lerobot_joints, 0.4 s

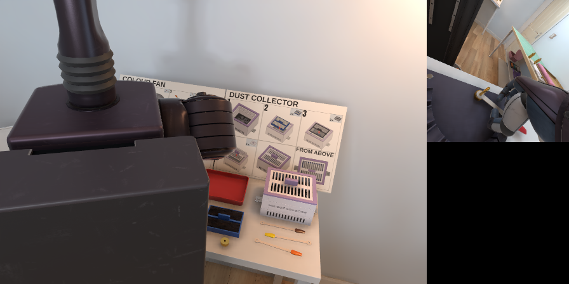R joints 51 18 -84 78 90 -63 -79, 379 51 15, 3 1 -100, -61 79 -2, 8, tips 14 24 90, 15 53 91, 6 37 56, -8 33 51, -18 32 46. Torso joints 751. Base. Camera -360 -62 722, 81 -22 -55, -23 -97 5
{"j1.pos": 50.8, "j2.pos": 17.8, "j3.pos": -84.3, "j4.pos": 78.0, "j5.pos": 90.4, "j6.pos": -62.8, "j7.pos": -78.7, "grip.pos": 10, "thumb_x.pos": 14.4, "thumb_y.pos": 23.9, "thumb_z.pos": 90.4, "index_x.pos": 14.9, "index_y.pos": 52.5, "index_z.pos": 91.5, "middle_x.pos": 5.5, "middle_y.pos": 36.5, "middle_z.pos": 56.0, "ring_x.pos": -8.1, "ring_y.pos": 32.9, "ring_z.pos": 51.1, "little_x.pos": -17.6, "little_y.pos": 32.2, "little_z.pos": 46.5, "t1.pos": 751.5, "forward.pos": 0.0, "left.pos": 0.0, "turn_left.pos": 0.0}

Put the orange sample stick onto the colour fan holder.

{"j1.pos": 51.8, "j2.pos": 18.6, "j3.pos": -84.0, "j4.pos": 80.5, "j5.pos": 90.4, "j6.pos": -63.6, "j7.pos": -76.6, "grip.pos": 10, "thumb_x.pos": 14.5, "thumb_y.pos": 24.8, "thumb_z.pos": 90.4, "index_x.pos": 14.6, "index_y.pos": 53.9, "index_z.pos": 91.3, "middle_x.pos": 5.5, "middle_y.pos": 36.5, "middle_z.pos": 62.1, "ring_x.pos": -8.1, "ring_y.pos": 32.9, "ring_z.pos": 54.4, "little_x.pos": -17.6, "little_y.pos": 32.2, "little_z.pos": 49.2, "t1.pos": 751.5, "forward.pos": 0.0, "left.pos": 0.2, "turn_left.pos": 0.0}
